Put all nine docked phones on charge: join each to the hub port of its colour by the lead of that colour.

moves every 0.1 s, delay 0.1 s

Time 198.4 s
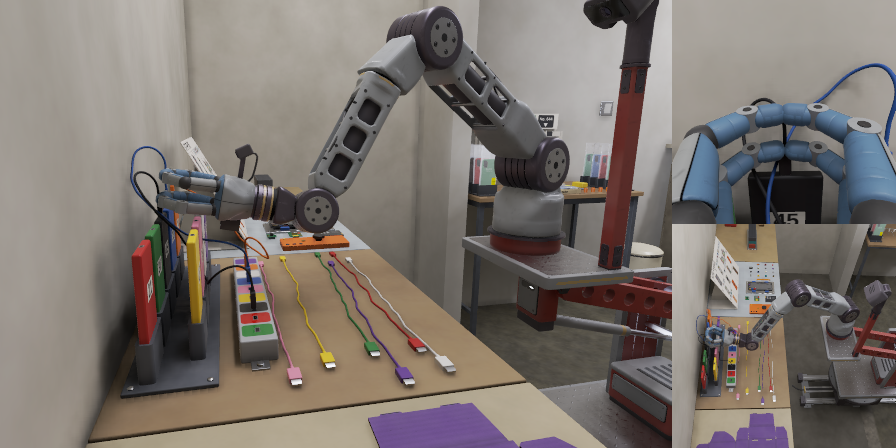C512 R429523433405479477477500597000t518494631i518505632m482508631r482493631e538464481

R501522500
R500501500501500499500
Rm500486490
hold
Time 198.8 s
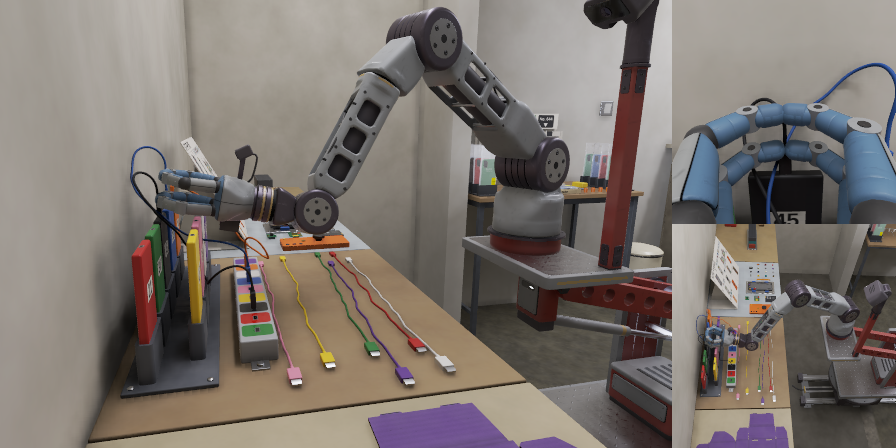C512 R429523433405480477477500597000t518494631i518505632m482508631r482493631e539464481

hold
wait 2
R500500500
hold
hold
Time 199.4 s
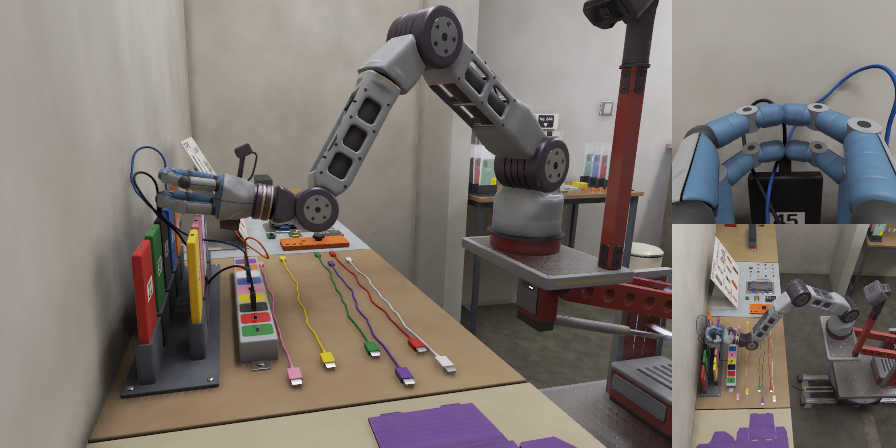C512 R429523433405480477477500597000t518494631i518505632m482508631r482493631e539463482

hold
Rt500510493i500484489m500487491r500513491
R500501500500500499500t500502496i500494494m500495495r500505495
R501502500t500491499i500508498m500507499r500493499
Rt500484501i500517499m500514500r500486500
Rm500515501r500484501
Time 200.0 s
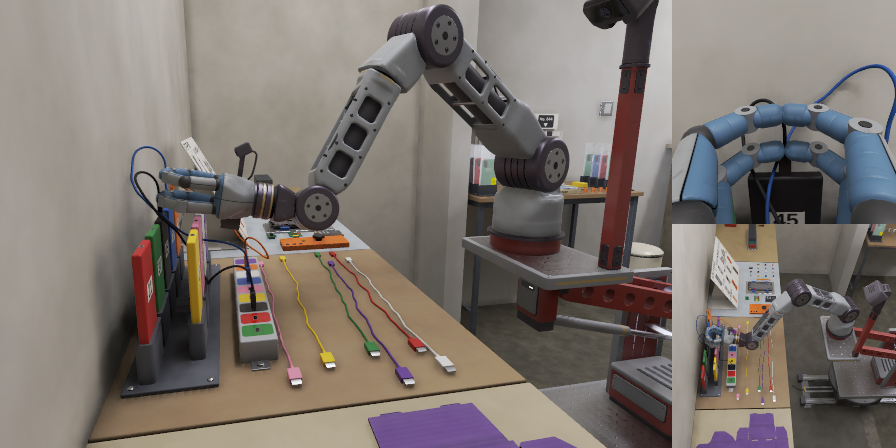C512 R429523433404481477477500597001t518490630i518507629m482510629r482491629e539463482

Rt500491500r500489501
Rt500497499m500504500r500496500
Ri500502500
hold
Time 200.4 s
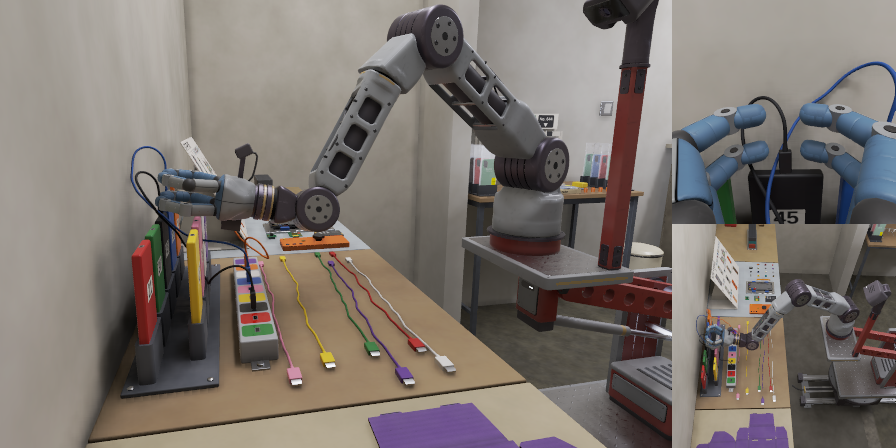C512 R429523433404481477477500597028t518478631i518522631m482522630r482478631e539463482

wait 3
R503500500500499499500
R512498502501499498500
R525496505504499497500
R543494506509497494500
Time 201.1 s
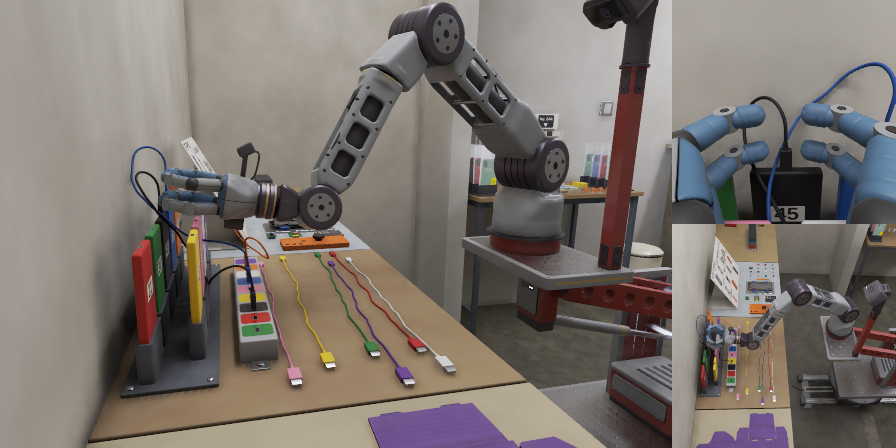C512 R431523434404482476476500597028t518478631i518522631m482522630r482478631e540461482

R557494506517495491500
R563496503529492491500
R562499498539488493500
R557501494544485496500
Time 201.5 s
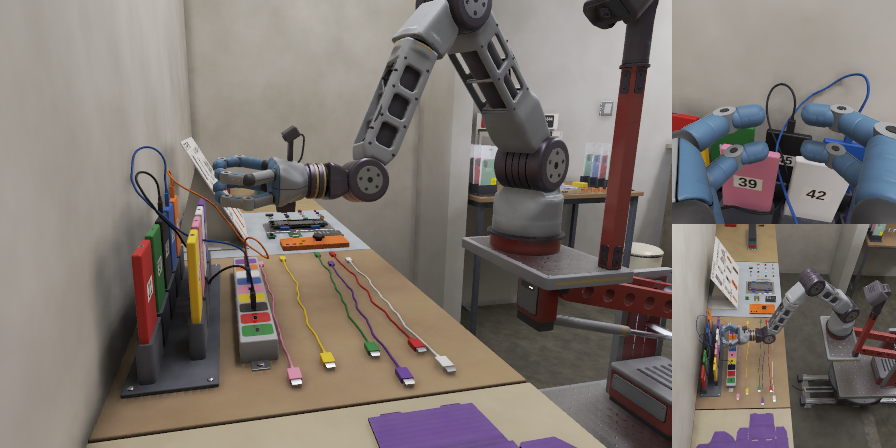C512 R457522436406503465466471589028t518478631i518522631m482522630r482478631e560439491

R551504490546482498500
R546506488545479500500
R543506488544476503500
R539507487542474505500
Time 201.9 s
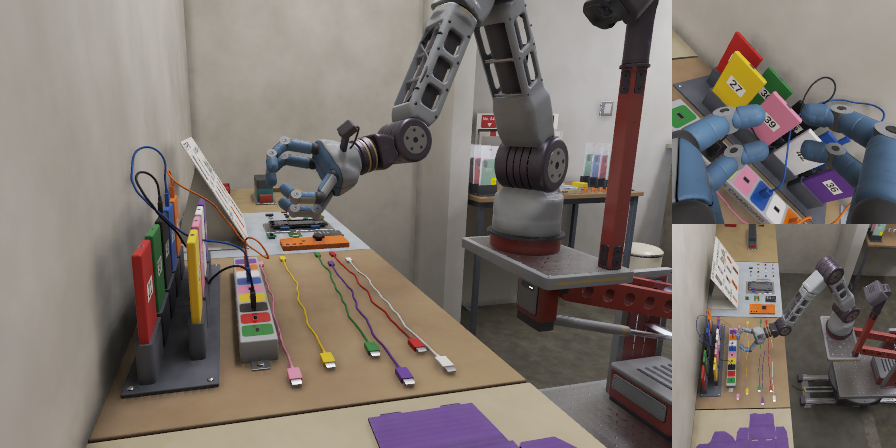C512 R476524432416529454449430549028t518478631i518522630m482522630r482478631e572430497

R535508486540472506500
R533509485539471507500
R530509485538469507500
R529510485536467508500
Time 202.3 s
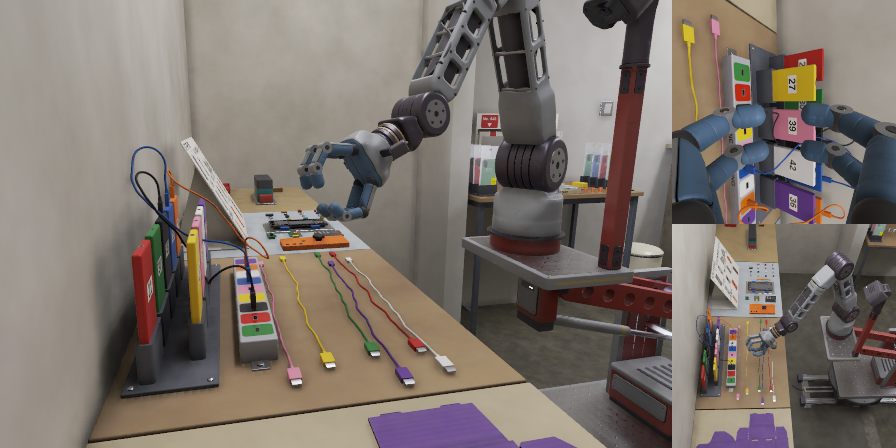C512 R493528426432552448452415479028t518478631i518522630m482522630r482478631e582426502

R526511486534466508500
R524510485530467507500
R521510485528468506500
R519511486525469506500
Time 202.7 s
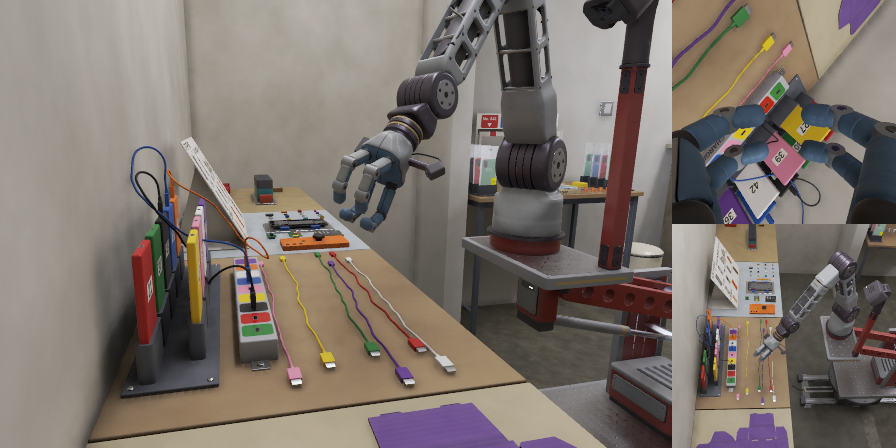C512 R506534419452573450492440420028t518478631i518522630m482522630r482478631e584425500

R518511486522470505500
R518511486521469504500
R519513484523464505500
R520516483524460504500
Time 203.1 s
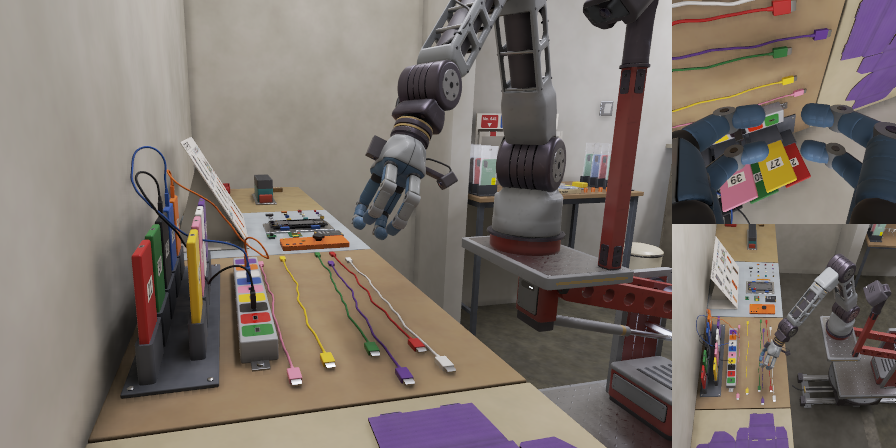C512 R515539413467585459537471411028t518478631i518522630m482522630r482478631e583428495

R520518482524458503500
R518519483524457502500
R517521484523456501500
R515524485522455499500
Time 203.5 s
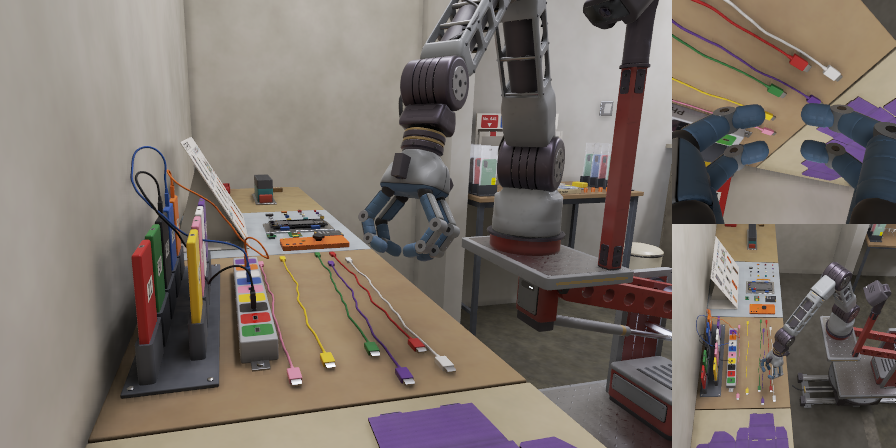C512 R523546407482595474580499440028t518478631i518522630m482522630r482478631e580432486

R514528485521456497500
R512531486520458496500
R509534490517467495500
R506534493513477495500
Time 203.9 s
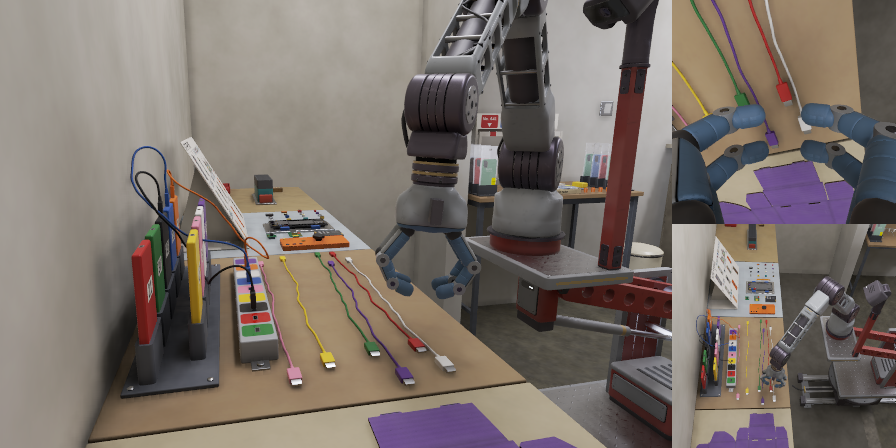C512 R529558402494600498600506502028t518478631i518522630m482522630r482478631e575444470

R503527497508488496500
R501517499
R500508500
hold
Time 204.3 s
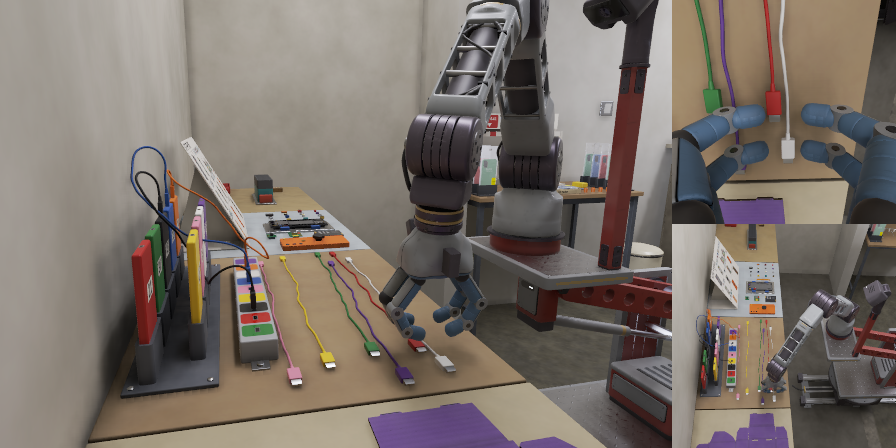C512 R531570400499599510597499524028t518478631i518522631m482522630r482478631e571454461

hold
R500500500
R498504500
R496509500500500501500
R497512500
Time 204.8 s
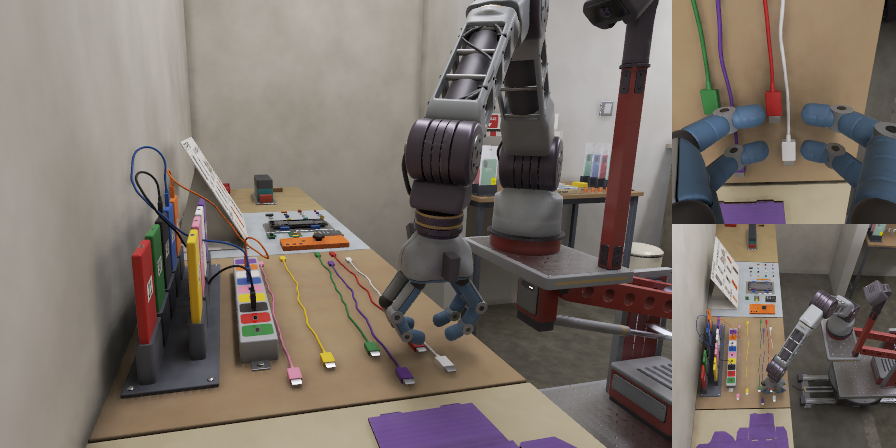C512 R531570400499599510597499524028t518478631i518522630m482522630r482478631e571454461

R499513500
R500511500
R500507500
R500503500
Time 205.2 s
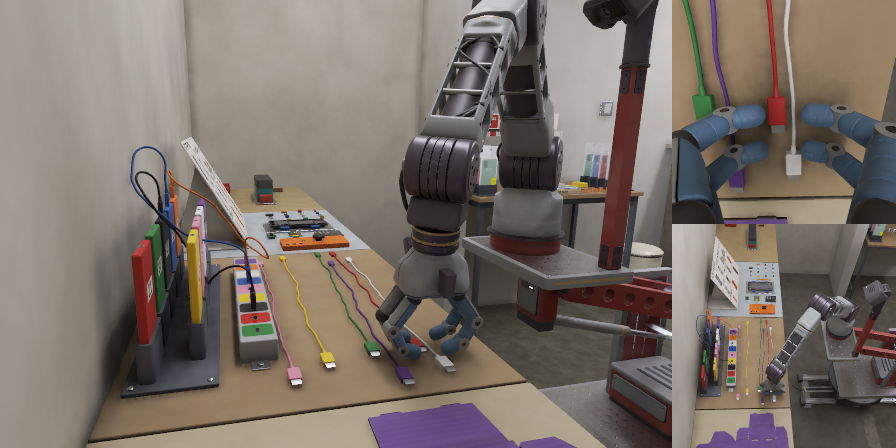C512 R530575400498599510597500524028t518478631i518522631m482522630r482478631e570457459

hold
hold
R500501499t500503500i500498500m500499500r500502500
R501501498t500506500i500495500m500495500r500505500
hold
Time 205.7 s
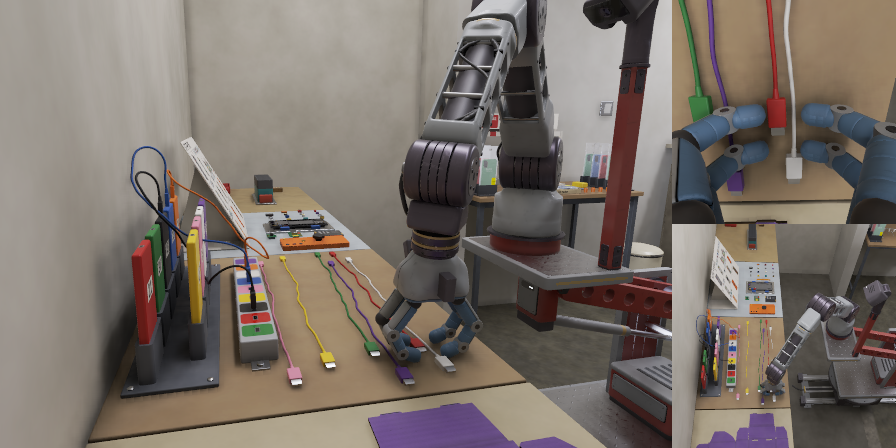C512 R530576400498599510597500524026t518479631i518521630m482522630r482479630e569457458

Ri500495500m500495500r500505500
Rt500502500i500495500m500495500r500505500
Rt500502500i500495500m500495500r500505500
Rt500503500i500495500m500495500r500505500
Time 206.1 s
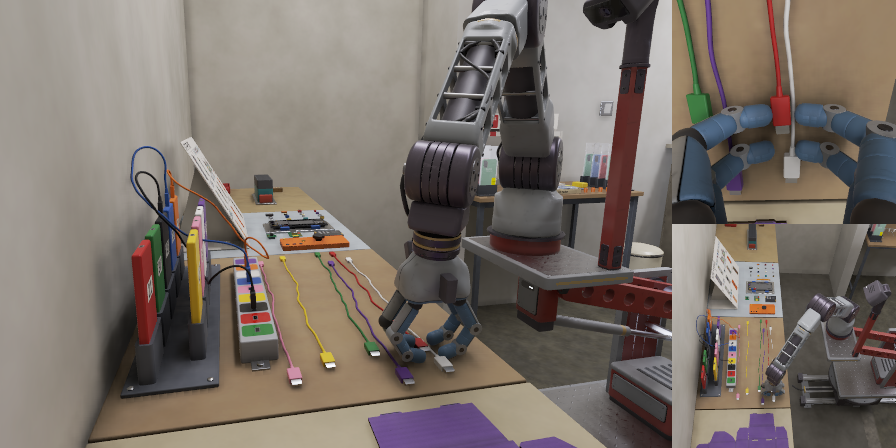C512 R530576400498599510597500524016t518484631i518516631m482517630r482484630e570457458

Rt500503500i500495500m500495500r500505500
Rt500498500i500499500m500495500r500505500
Rm500495500r500505500
Rt500501499i500498499m500499499r500501499
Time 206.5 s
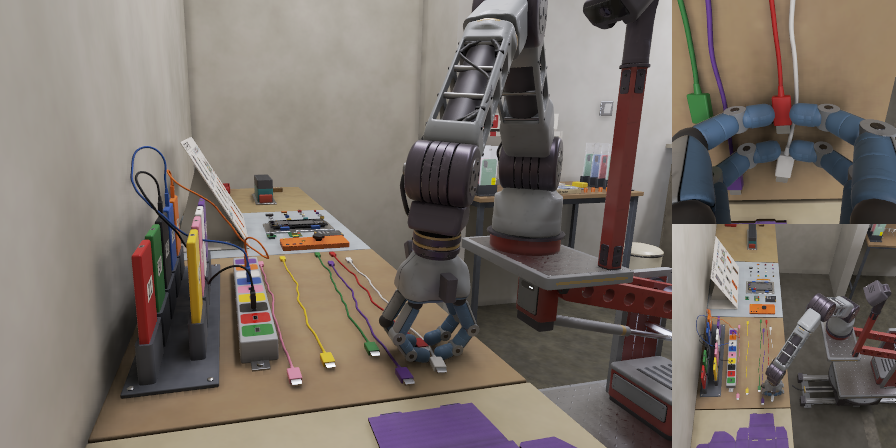C512 R530576400498599510597500524012t518484631i518512631m482511631r482490631e570457458

Rt500506498i500493497m500495497r500505497
hold
hold
Rt500505498i500493497m500496498r500504498
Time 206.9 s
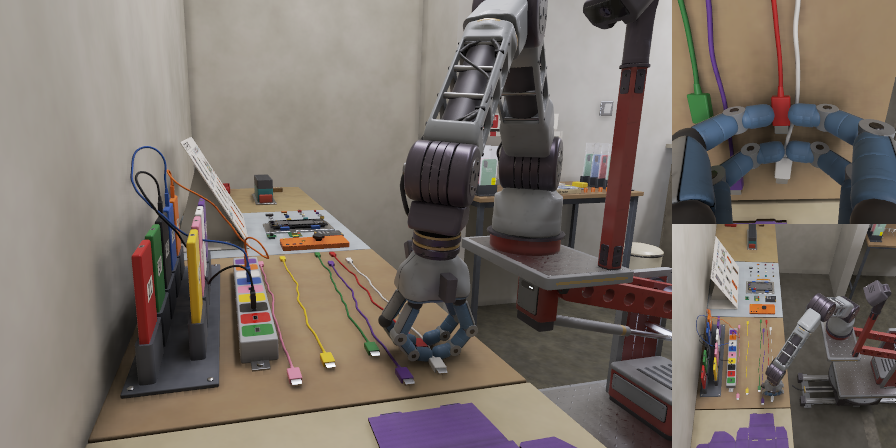C512 R530576400498599510597500524010t518485631i518511631m482509629r482493629e570457458

Rt500506497i500492496m500495497
Ri500491496m500494497r500505497
Rt500507497i500490495m500493497r500506497
Rt500508496i500489494m500492496r500507496
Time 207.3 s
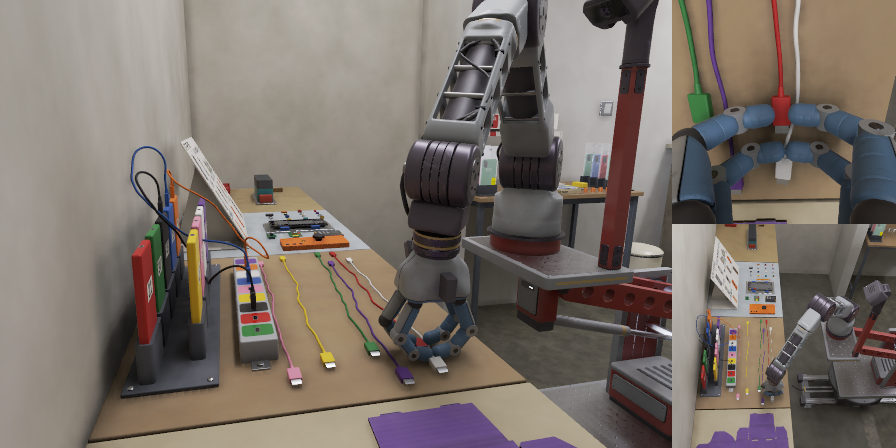C512 R530576400498599510597500524010t518485631i518511631m482508629r482493629e570457458

hold
Rt500509495i500487493m500491495r500509495
hold
Rt500510495i500486492m500489494r500511494
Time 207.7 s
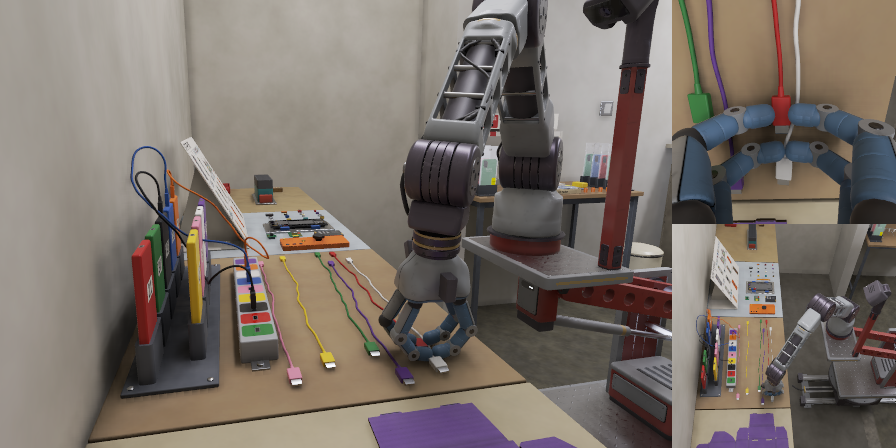C512 R530576400498599510597500524010t518485631i518511631m482508630r482493630e570457458

hold
Rt500511494i500484491m500487493r500512493
hold
R500500500t500512494m500487492r500513492
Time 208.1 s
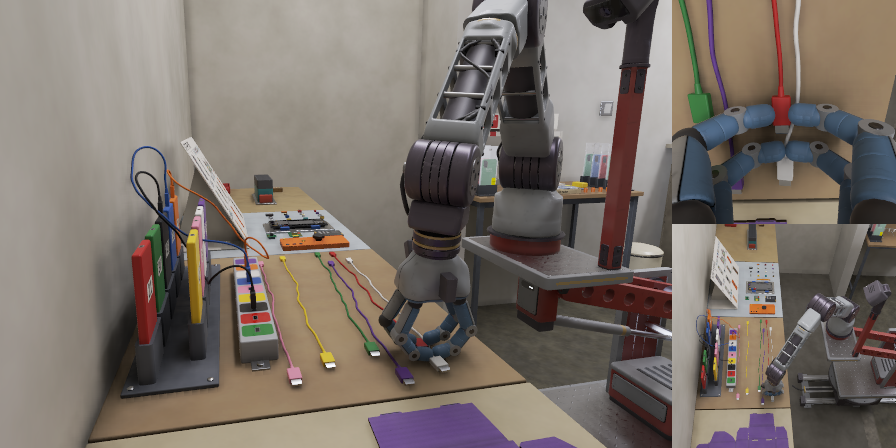C512 R530576400498599510597500524010t518485631i518511631m482508630r482493630e570457458

R499491502
R498479506497503502500t500511494i500485491m500488493r500511493
R494467514491516505500t500509495i500486493m500490495r500509495
R490462521485531506500m500490494r500509494
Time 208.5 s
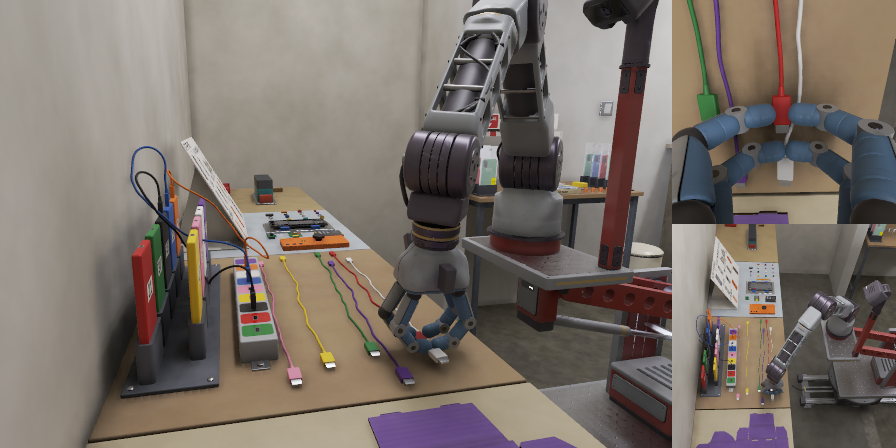C512 R530572401497600509598501522010t518486632i518512632m482508630r482493630e570454461

R486465524480540506500
R484472525479545505500t500510494i500485491m500489493r500510493
R483479526478546503500t500511493i500484490m500488492r500512492
R482483526477546501500t500512493i500483490m500487492r500513492
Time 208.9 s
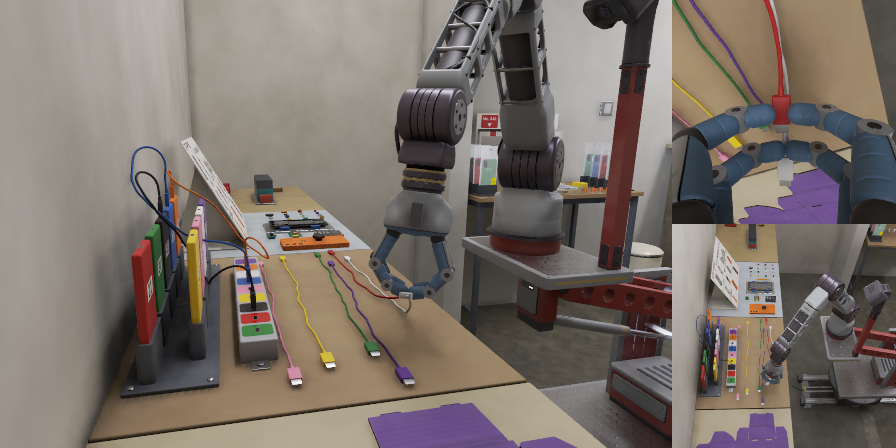C512 R524558410487598486594508466010t518486632i518511632m482508630r482493630e575438479

R481485526476546500500t500513492i500482489m500486491r500514491
R481486525476545499500
R482489523476541497500
R482491522476538497500
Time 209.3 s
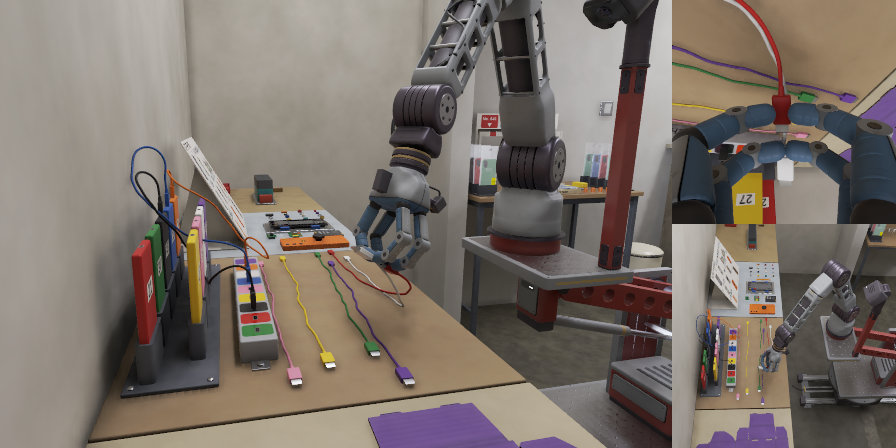C512 R515551420470590467551485415009t518486632i518512632m482508630r482493630e579430492

R481492523475538496500
R480492523472539495500
R477493525469540495500
R476493525467539494500
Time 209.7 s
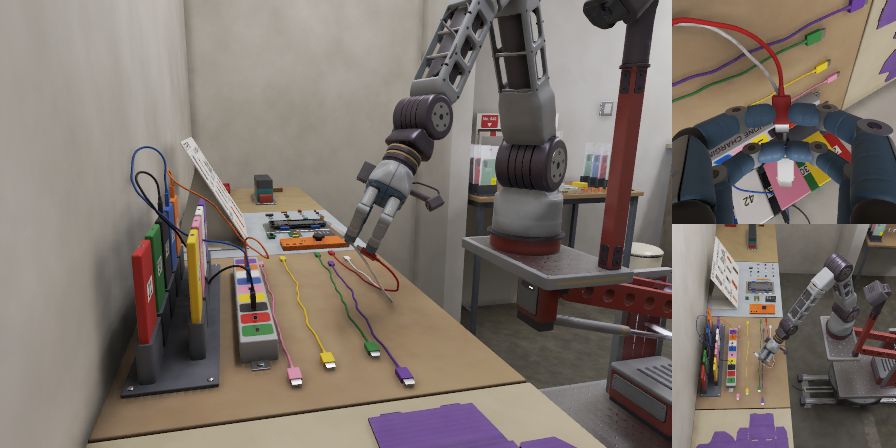C512 R505546431451575455490444417009t518486632i518512632m482508630r482493630e579427500

R476494525466538494500
R475496524464537494500
R474497524462535495500
R474497523460533495500
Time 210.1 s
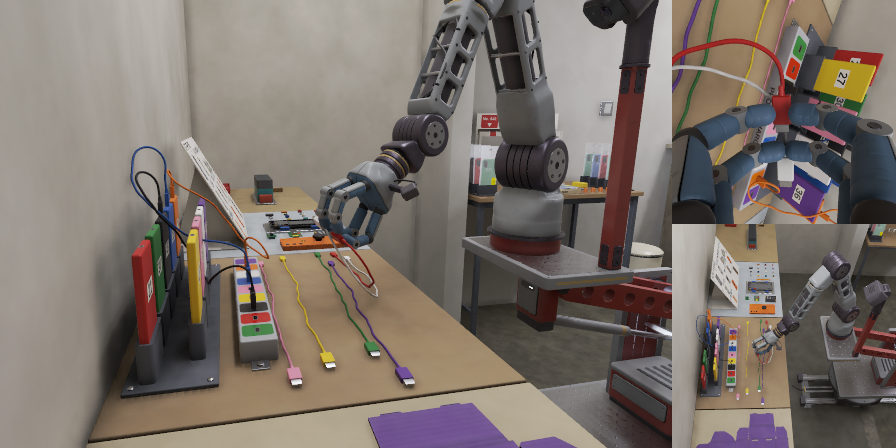C512 R493543441431556454450417473009t518486632i518512632m482508630r482493630e574428501

R473498523459530496500
R472499523458528497500
R470501522456526499500
R469502521454524501500
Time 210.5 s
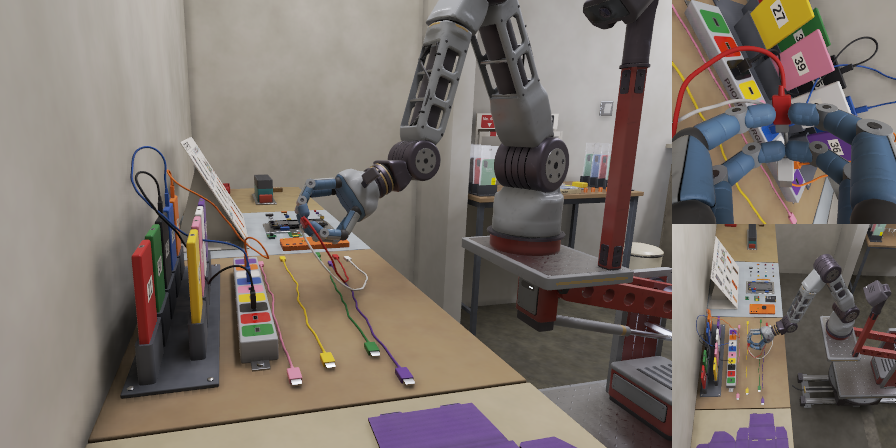C512 R481542452415534460449428546009t518486632i518512632m482508630r482493630e563435497

R467505520453520503500
R465507518452516505500
R465512514457512506500
R467516508467508507500
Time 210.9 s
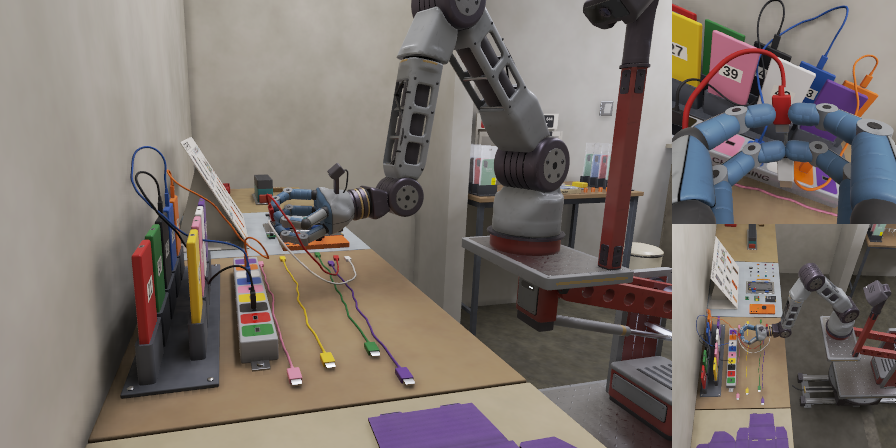C512 R466544460405506471470477593009t518486632i518512632m482508630r482493630e545451491

R473516503480505505500
R482513500491503503500
R491507499
R496504499
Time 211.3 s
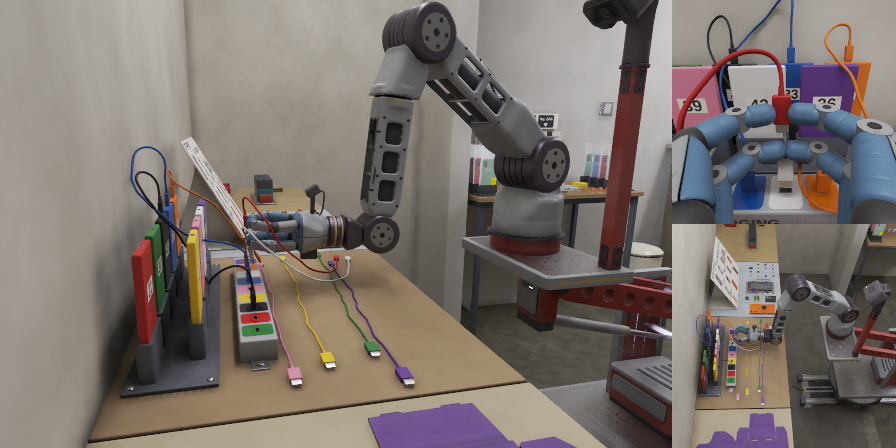C512 R456549462403493477477500597009t518486632i518512632m482508630r482493630e536462487

hold
hold
hold
Rt500510494i500486492m500490494r500510494
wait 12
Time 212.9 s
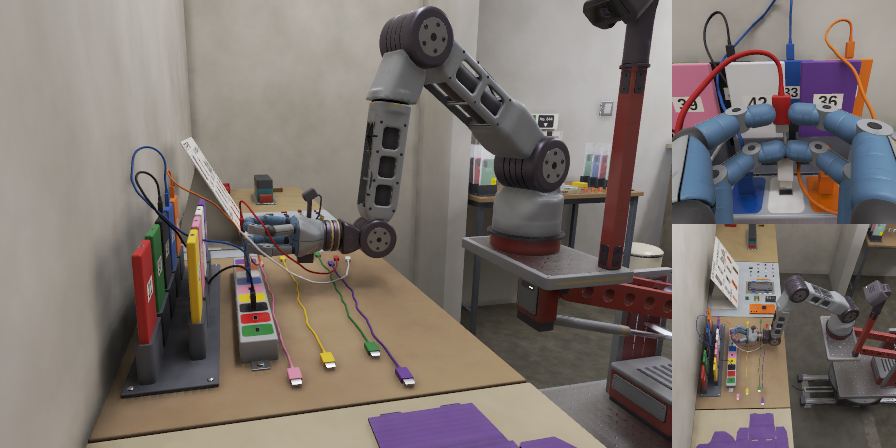C512 R455550462403493477477500597010t518486632i518512632m482508630r482493630e536463487

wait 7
R499500500500499500500
R499501499500497500500
R498501499500496500500
R499501499500495500500
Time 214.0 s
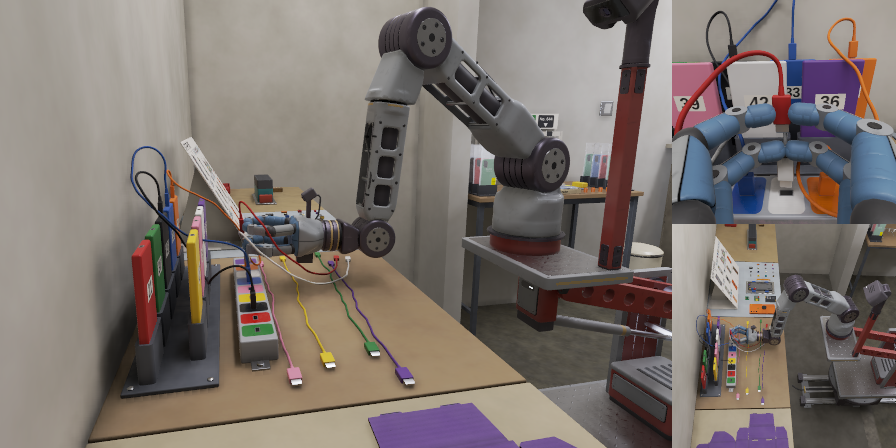C512 R455550461403493475475500597010t518486632i518512632m482508630r482493630e535463488

R499501499500495500500
R499501500500496500500
hold
hold
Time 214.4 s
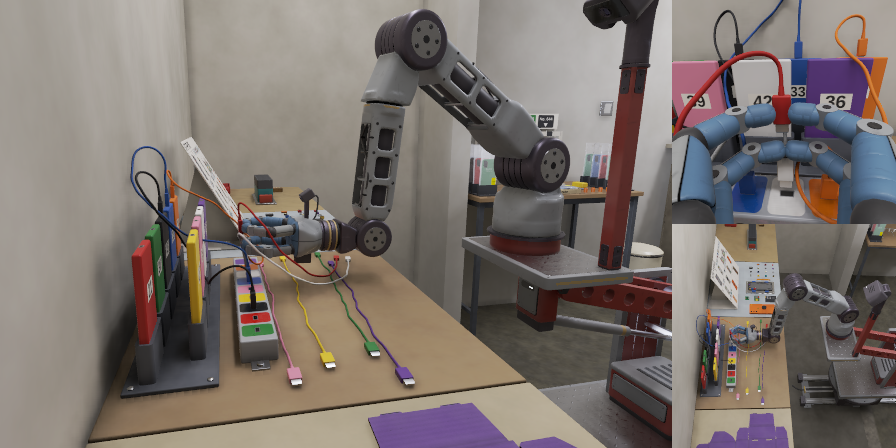C512 R454550461405493469469500595010t518486632i518512632m482508630r482493630e534463491

hold
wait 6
R500501500
R501504500
R501506500
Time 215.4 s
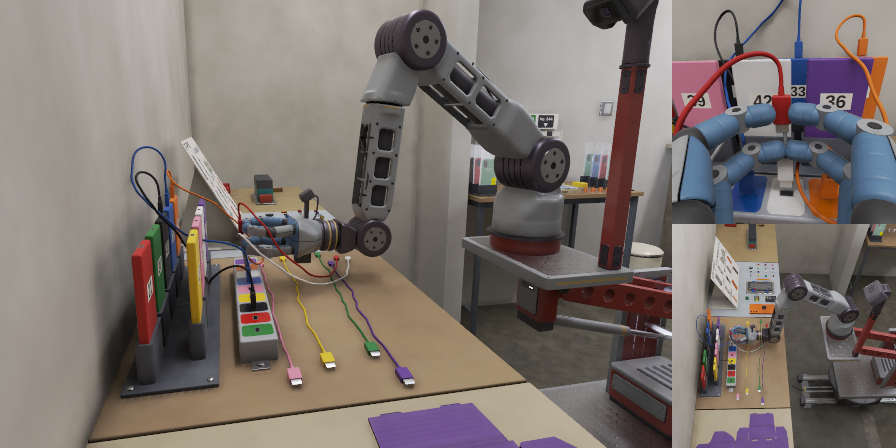C512 R455551461405493469469500595010t518486632i518512632m482508630r482493630e533464491

R500505500
R499504500
R499503500
R499503500
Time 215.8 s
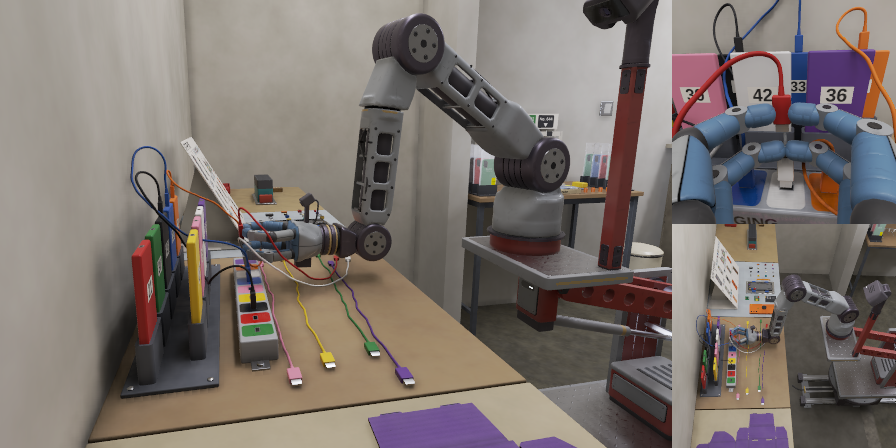C512 R454553461405493469469500595010t518486632i518512632m482508630r482493630e532465490

R499503500
R499503500
R501503500i500485491m500489493
R504503501t500512493i500484490m500488492r500512492
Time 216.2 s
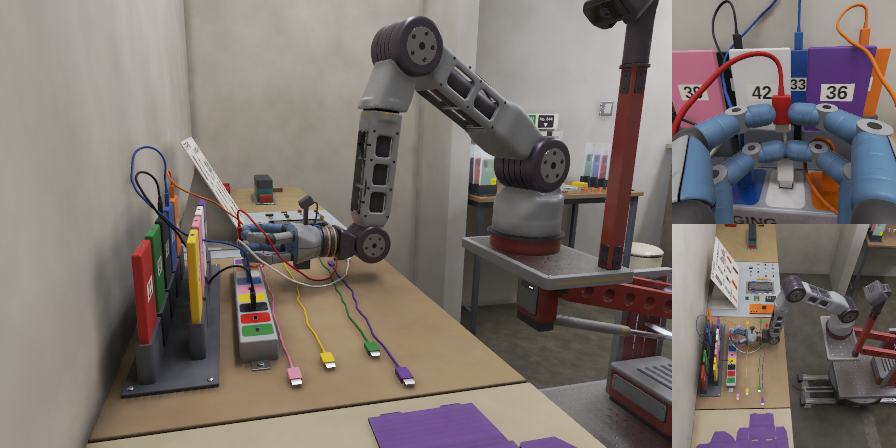C512 R454553461405493469469500595010t518486632i518512632m482508630r482493630e532466490

R505504501t500513492i500482489m500486491r500514491
R504505501
R503508501
R502510501
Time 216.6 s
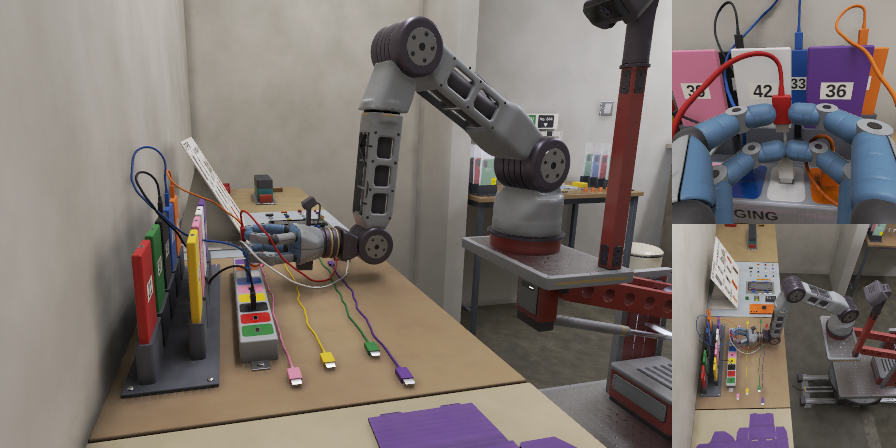C512 R455554461405492469469500595009t518486632i518512632m482508631r482493631e532467490

R501510501
R501511501
R501513500
R501512500
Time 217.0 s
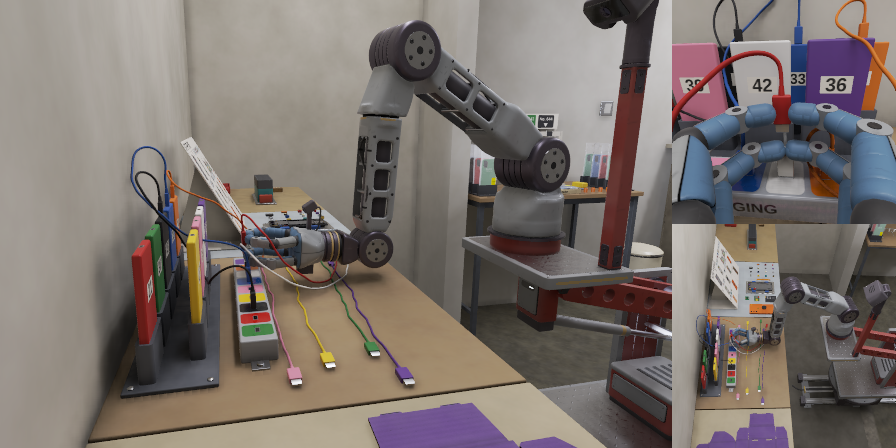C512 R456556461405492469469500595009t518486632i518512632m482508631r482493631e531468489

R501514500
R499501500500500499500
R500500500
hold
